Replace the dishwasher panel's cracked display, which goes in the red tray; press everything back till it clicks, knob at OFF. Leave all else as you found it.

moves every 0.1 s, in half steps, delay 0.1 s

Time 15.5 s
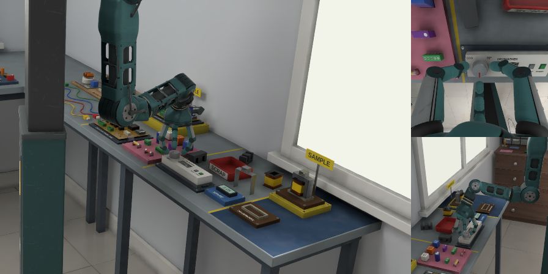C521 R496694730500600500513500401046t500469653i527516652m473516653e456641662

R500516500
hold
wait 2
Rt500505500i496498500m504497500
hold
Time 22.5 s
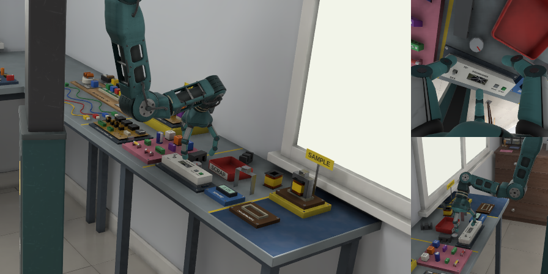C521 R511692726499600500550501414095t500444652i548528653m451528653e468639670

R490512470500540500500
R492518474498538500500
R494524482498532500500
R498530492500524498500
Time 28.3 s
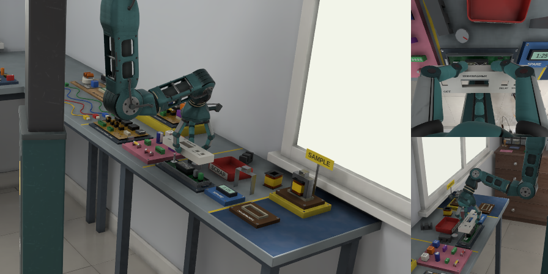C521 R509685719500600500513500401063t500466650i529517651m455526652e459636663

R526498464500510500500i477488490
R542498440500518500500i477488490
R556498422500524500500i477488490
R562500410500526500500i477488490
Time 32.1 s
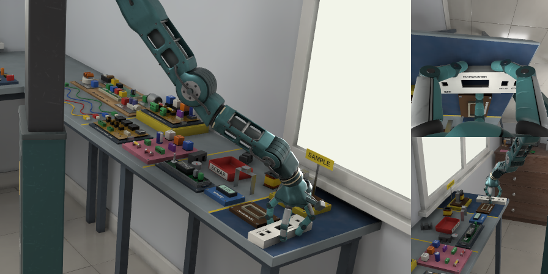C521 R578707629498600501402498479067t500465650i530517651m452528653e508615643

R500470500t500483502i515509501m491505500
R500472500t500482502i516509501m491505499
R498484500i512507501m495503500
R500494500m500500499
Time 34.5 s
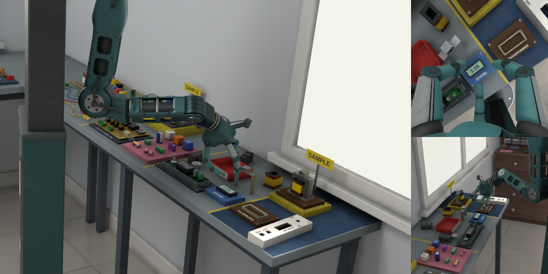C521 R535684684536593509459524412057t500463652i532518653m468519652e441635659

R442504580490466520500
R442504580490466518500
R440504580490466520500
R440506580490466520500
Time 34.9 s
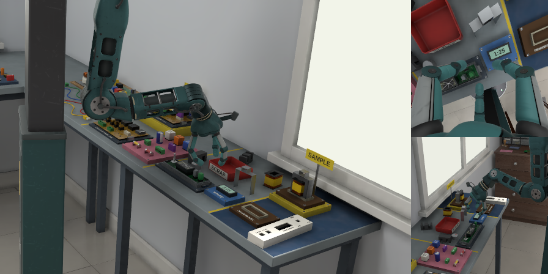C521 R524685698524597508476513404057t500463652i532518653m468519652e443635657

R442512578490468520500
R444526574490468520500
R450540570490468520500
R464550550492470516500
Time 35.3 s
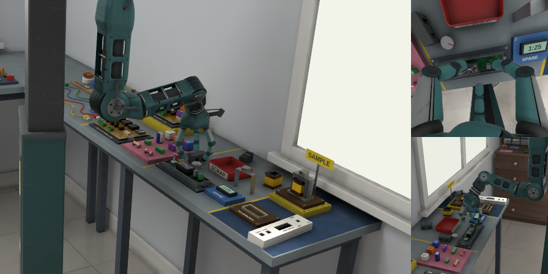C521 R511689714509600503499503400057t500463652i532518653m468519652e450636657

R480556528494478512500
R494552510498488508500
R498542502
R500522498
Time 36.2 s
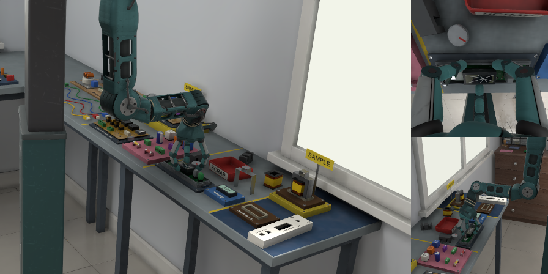C521 R507702719501600500512500401057t500463652i532518653m468519652e457636662

Rt500508500i494496500m507496500
R500502500t500506497i493496497m508496497
Rt500502498
hold
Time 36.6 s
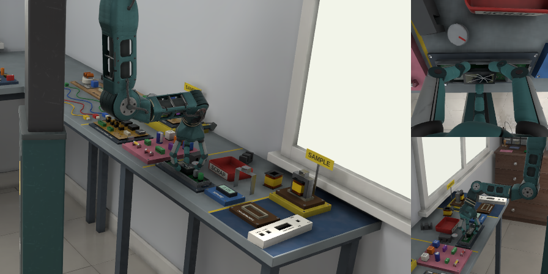C521 R507702719500600500512500401044t500471652i525514652m471517653e457636662

hold
hold
R502498502t500499500i499500500m505497499
Rt500496501i503502501m502499500
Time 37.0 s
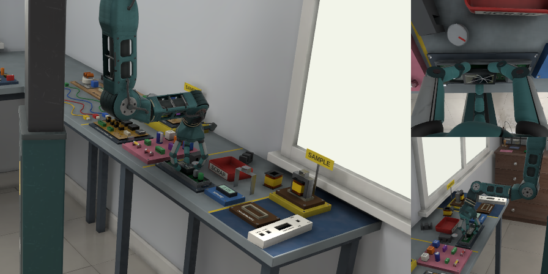C521 R507702719500600500512500401044t500471651i524514651m470517652e457636662

Rt500494501i506504501m499500500
R500500500t500495501i506504501
hold
hold
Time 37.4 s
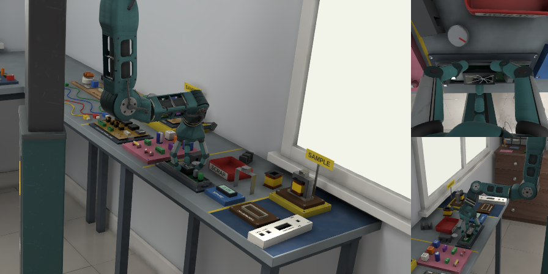C521 R507702720500600500512500401052t500466652i529517652m470518652e457636662

hold
Rt500505500i497498500m504498500
hold
Rt500505500i496498500m504498500
Rt500505500i497498500m499501500
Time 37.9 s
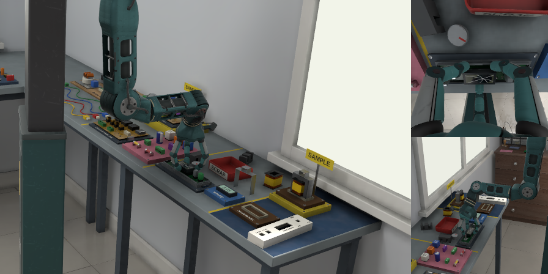C521 R507702719500600500512500401047t500470652i528516652m471517652e457636662

Rt500504500i497498500
Ri497498500
Rt500506498i494496498m508495498
Rt500519492i478487489m526485489
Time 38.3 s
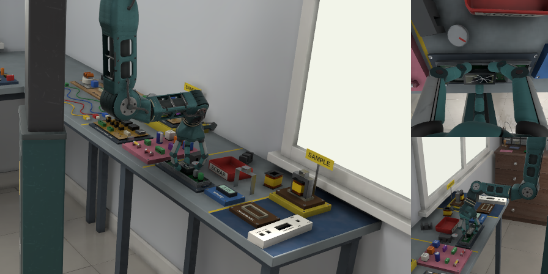C521 R507702719500600500512500401040t500475652i523513652m471517652e457636662

Rt500529483i466480476m539478476
Rt500528483i468481476m540477473
Rt500519490i477487485m536479479
Rt500512494i483491490m533481482
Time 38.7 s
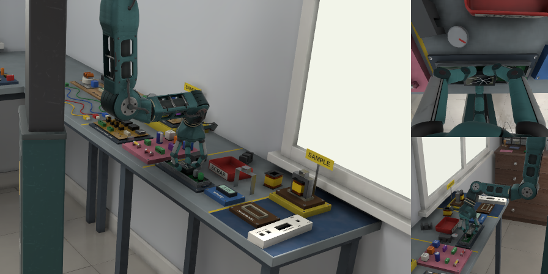C521 R507702720500600500512500401027t500485648i514508648m471517652e457636662

Rt500510496i485493492m532482484
Rt500508497i487495494m529483486
Rt500507497i489496495m527484487
R498496498t500504498i493499497m523486489
R498494498t499501499i495501498m520488491
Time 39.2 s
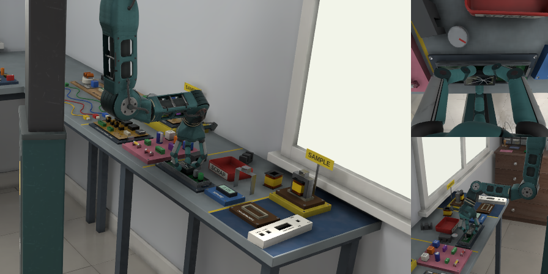C521 R507702720501600500512500401028t500483649i515509649m471517653e457636662

R498490498t499500500i497503499m518489492
R498484498i497504500m518489493
R498478498t499501500i495503499m519489492
R498468498t499502499i494503498
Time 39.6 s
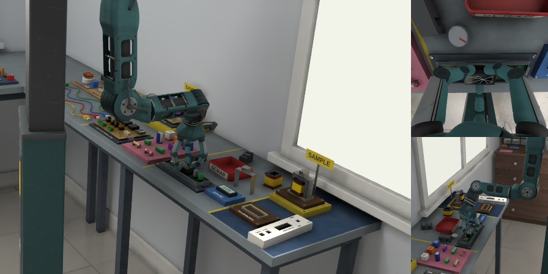C521 R507701720500600500512500401031t500481650i517510650m470517653e457636662

R498468498t499502499i495503498m518489492
Rt500503499i494497498m513493496
Rt500491503i507504504m495503504
R502502502t500491503
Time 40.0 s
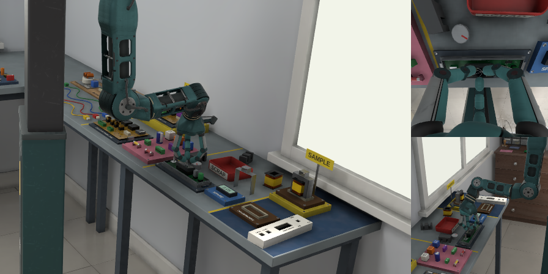C521 R507696719501600500512500401016t500483649i514508648m486508647e456636661

Rm493504504
hold
Rt500497500i504502500m497502500
Rt500491500i508505500m492504500
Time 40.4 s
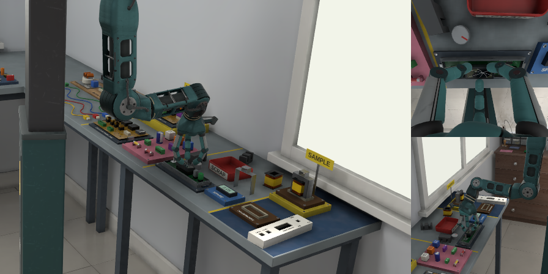C521 R507697719500600500512500401034t500474652i522513653m478513652e457636661

Rt500489500i510506500m490506500
hold
hold
hold
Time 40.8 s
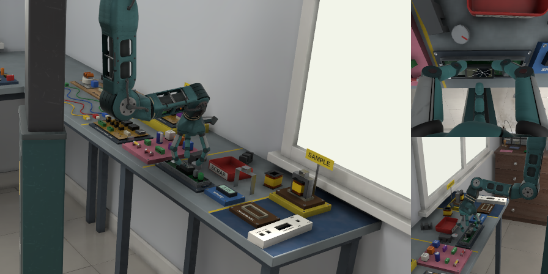C521 R507697719500600500512500401056t500463652i532518653m469518652e457636661

hold
hold
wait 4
R500498500
hold
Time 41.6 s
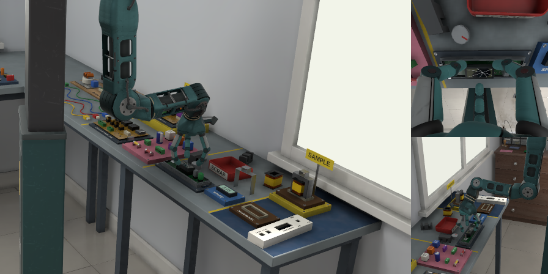C521 R507697719500600500512500401058t500463652i532519653m468519652e457636661

hold
hold
R500512500
R500524500
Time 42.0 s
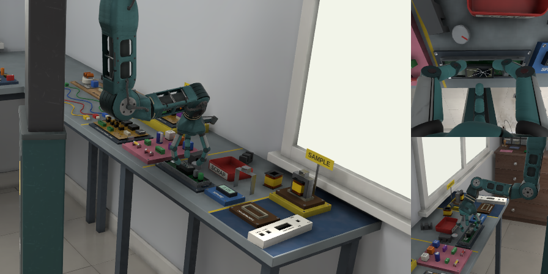C521 R507696719500600500512500401058t500463652i532519653m468519652e457636661

R500528500
R500524500
R500514500
hold
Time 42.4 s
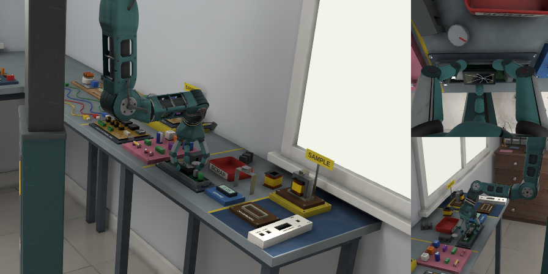C521 R507702719500600500512500401058t500463652i532519653m468519652e457636662

hold
R500502500500498500500t500502500i498499500m502499500
Rt500508500i493496500m507496500
R500500500500500500500t500511500i490494500m510494500
Rt500502499i495497498m505497498
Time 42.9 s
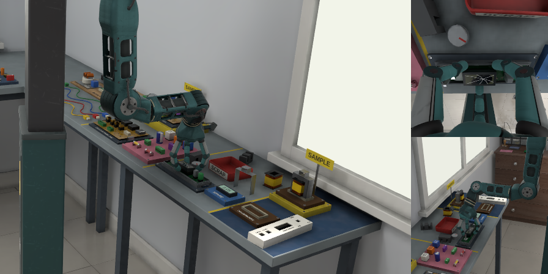C521 R507702720501600500513500401053t500468652i531518653m469518653e457636662

Rt500500499i494497497m507496497
hold
hold
hold
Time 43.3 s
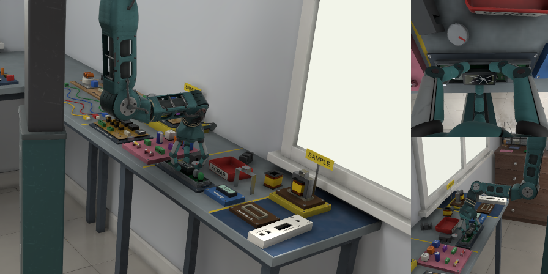C521 R507702719500600500513500401046t500470651i525515651m470517652e457636662

Ri499500500
R502498502t500498500i502501500m503498499
Rt500496501i504502501m501500500
Rt500495502i505503502m498501501
Rt500497501m498501501
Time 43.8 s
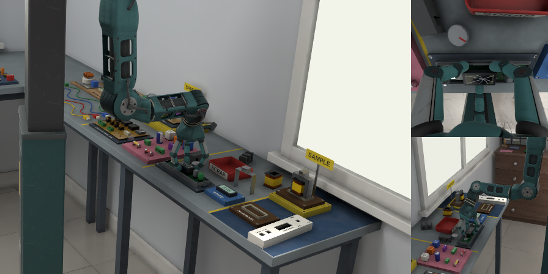C521 R507702719501600500513500401049t500467652i528516651m471517652e457636662

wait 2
Rt500505500i495497500m505497500
Rt500509500
Rt500505500i495497500m505497500
Rt500505500i495497500m500500499
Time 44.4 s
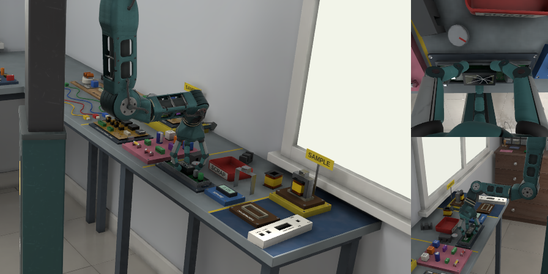C521 R507702719501600500513500401046t500470653i527516653m472516653e457636662

Rt500508497i489494496m512493496
Rt500525488i470483481m533481481
Rt500529484i466480475m540477474
Rt500522489i473485482m538478476
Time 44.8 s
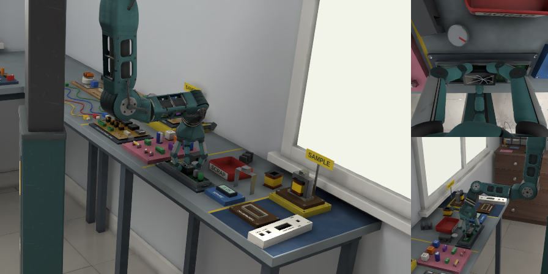C521 R507702719501600500513500401034t500478651i519511651m472516653e457636662

Rt500515492i479489487m538478477
Rt500511494i483492491m540477475
Ri483493491
Rt499510495i484494492m539477476
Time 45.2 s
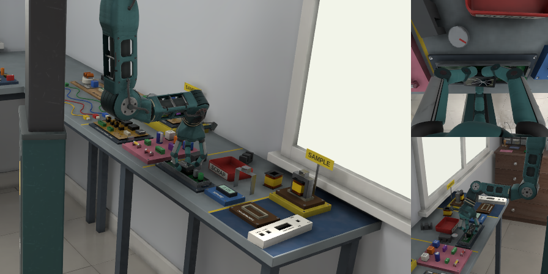C521 R507702720501600500513500401025t500486647i512507646m470517653e457636662

Rt499508496i486497494m536479479
Rt499506497i488499496m533480481
R498496498t499504498i490501497m532481483
R498494498t499503499i491503498m530482484
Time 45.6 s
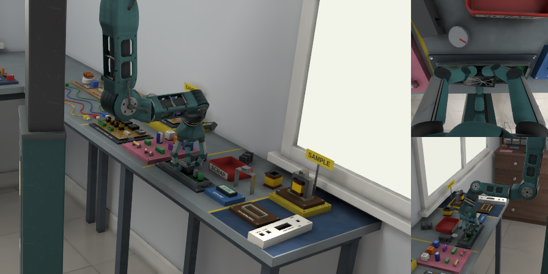C521 R507702720501600500513500401026t500485648i513507647m470517653e457636662

R498492498t499502499i492504499m529483485
R498492498t499501500i493505499m527483486
R498494498t500502499i494496497m523487490
R500492500t500499500i498499499m519489493
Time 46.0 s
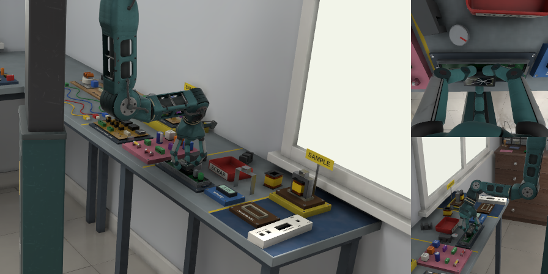C521 R507700719501600500513500401027t500484649i513508648m470517654e457636662

R500492500m518489493
R500490500
R500484500i497498498m520488492
R500484500t500501499i495497497m522488491
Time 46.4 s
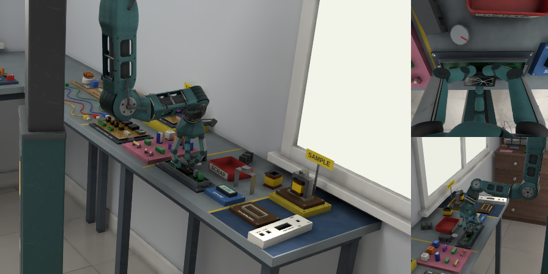C521 R507698719501600500513500401028t500483648i514508648m470517654e457636662

Rt500502499m522487490
Rt500503499i494496497m524486490
Rt500504498i492495496m526485488
Rt500505498
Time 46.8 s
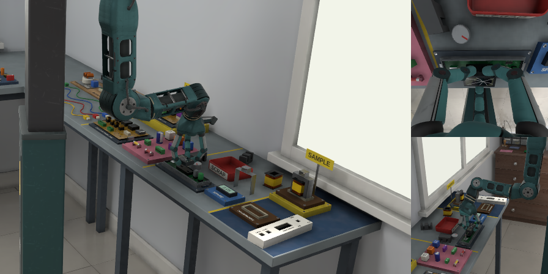C521 R507697719501600500513500401027t500484648i513508647m470517654e457636661

R510494504t500502499i495497497m523487490
R526484510502500498500t500500501i497498499m521488492
R548480518504500494500t500498501i499499500m519489493
R572486526506502492500t500498501i499500500m517490493
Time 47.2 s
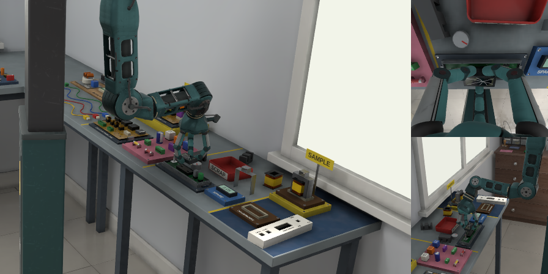C521 R510695721502600501513501401028t500484649i513508648m470517654e458636663

R590492534506504492500t500497501i501501501m516491495
R598496536506502492500t500496501i502501501m514492495
R596500536508502492500t500497501
R592502534508502492500t500501500i498499499m517490494
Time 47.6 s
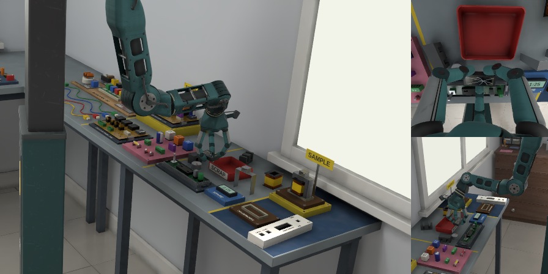C521 R529693728507600505511504401031t500480649i515509649m470517654e470634670

R580504530506502492500t500505498i494496497m521488491
R560506522504502494500t500506497i493496496m522487490
R536506514
R514502506502500498500t500503499i496498498m519489492
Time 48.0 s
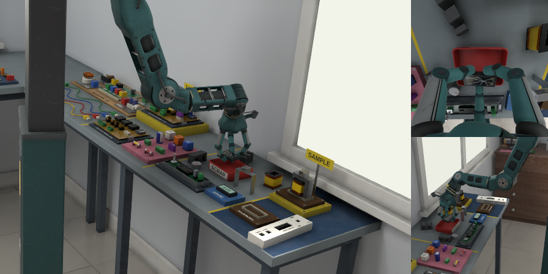C521 R544694734511599509510508401030t500481649i514508648m470517653e483630677

Rt500501500i499499500m517490494
R498500498
Rt500501500
R500508500
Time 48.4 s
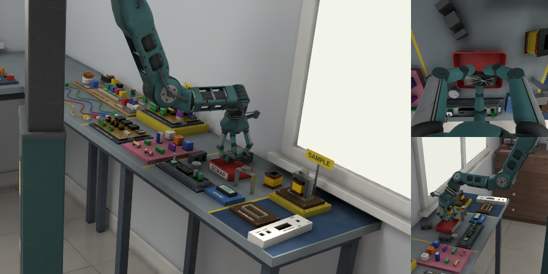C521 R545695734512599510510508401031t500481649i515509649m470517653e484629678

R502524502500500498500
R502534502
R500536502
R500536500
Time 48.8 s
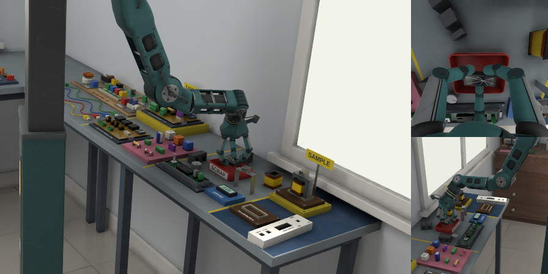C521 R546701734513599509510508401031t500480650i515509649m470517653e485628678

R500534500
R500524500
R500512500
Rt500502499i497498499
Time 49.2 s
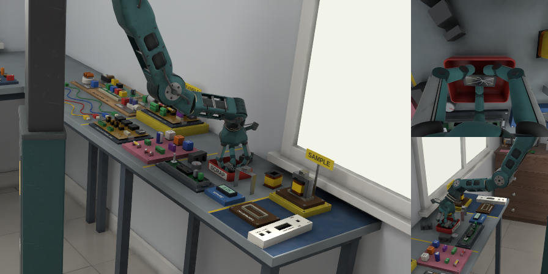C521 R546705735513599510510508401031t500480650i515509649m470517653e487627679

Rt500504498i495497497m519489492
Rt500505498i493496497m521488492
R500504498t500503499i496497498m519489493
R500500498t500495501i504502501m511494496
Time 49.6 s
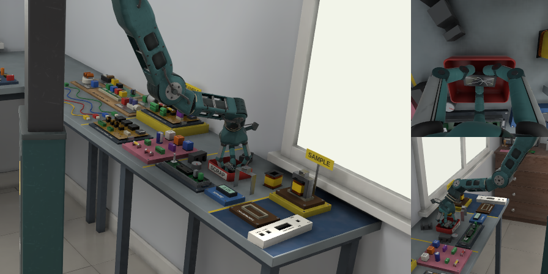C521 R546705734513599509510508401030t500481649i515508648m471517653e487627680

R500498500t500486503i513508504m502499499
R498498500t500484503i516509504m498501500
R498484500t500486502i515509503
R498464498i509505501m497502500
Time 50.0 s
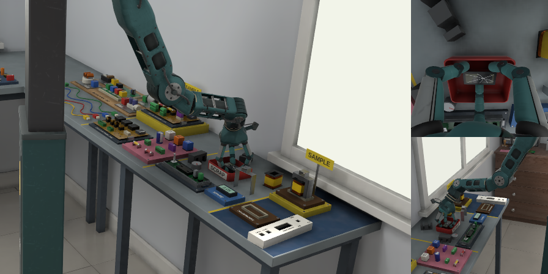C521 R546704734513599509510508401053t500465652i529517652m470517653e486628679

R498446496500496500500t500498500i503502500m499501500
R494434490498488498500t500501500i499500500
R478436474494480496500
R460448452492472496500
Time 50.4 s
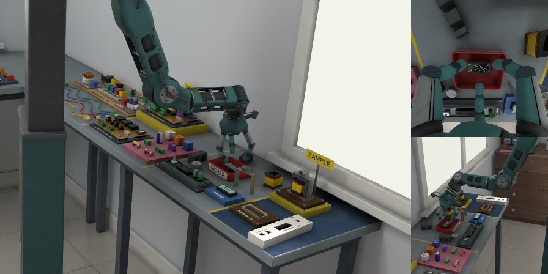C521 R545693733514599510516507402057t500463653i532519653m468518653e484629677

R444470432492466496500
R438486422492464494500
R444496414492464494500
R456500408492464496500
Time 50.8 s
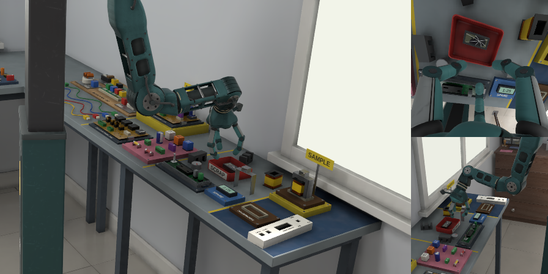C521 R532687716517598508542500409056t500463653i532518653m468518653e470634667

R480502404492464496500
R506504402492462494500
R524512406492464494500
R534524416490466496500
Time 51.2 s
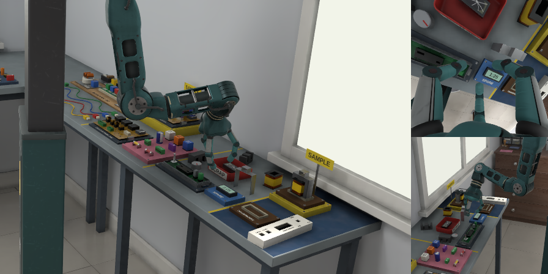C521 R531687699519598508561494421056t500463653i532518653m468518653e467635664

R530534436492470496500
R518540462494476496500
R506534484496486498500
hold
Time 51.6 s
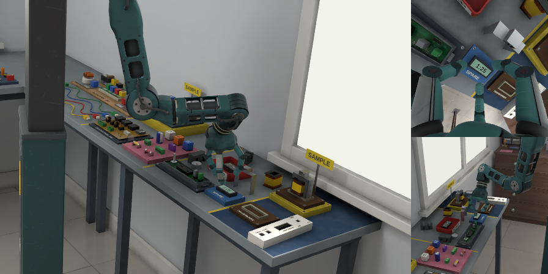C521 R536694687520598507575489435056t500463653i532518653m468518653e472634662

hold
R502500500498500500500
hold
R500500500
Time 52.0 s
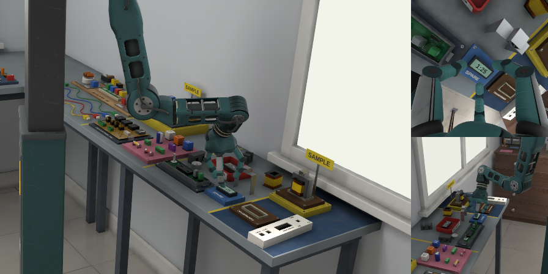C521 R536696687520598506576489436056t500463653i532518653m468518653e472634663

R502504502498500506500
R504514502494500518500
R508522502492500526500
R506526502492500528500
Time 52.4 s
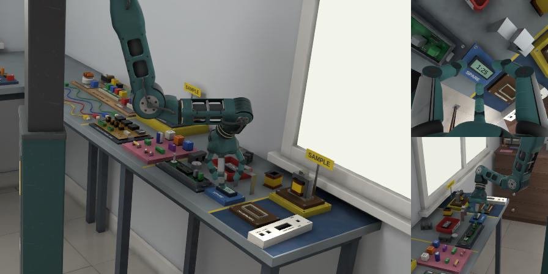C521 R536697687512599504577493436056t500463653i532518653m468518653e476633663

R504526500494500520500
R500526498496500510500
R498522498
hold
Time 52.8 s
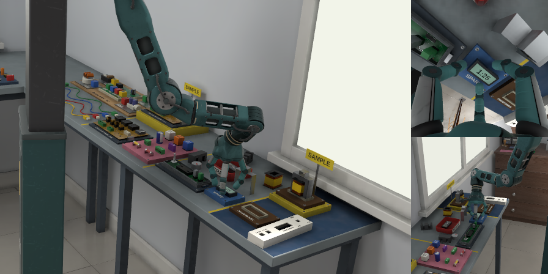C521 R537703687500600500577500437056t500463653i532518653m468518653e486630665

hold
hold
hold
hold
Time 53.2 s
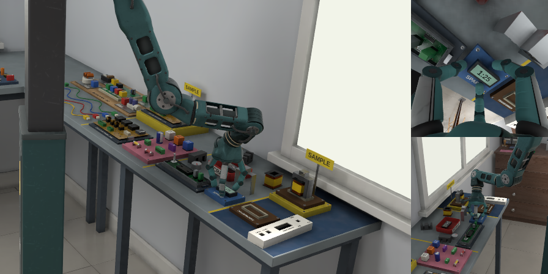C521 R536704687500600500577500437056t500463653i531518653m469518653e487630665

Rt500503500i497498500m503498500
Rt500509500i492496500m508496500
Rt500502499i497499499m503498499
Rt500506499i493496498m508496498
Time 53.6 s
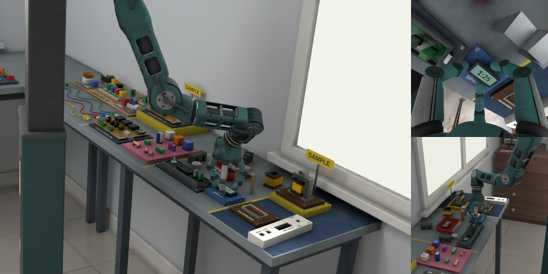C521 R536704687500600500577500437046t500469653i527516653m473516653e487630665

Rt500510497i488493495m512493495
Rt500512497i486492495m514492495
hold
R500500500t500509497i488493496
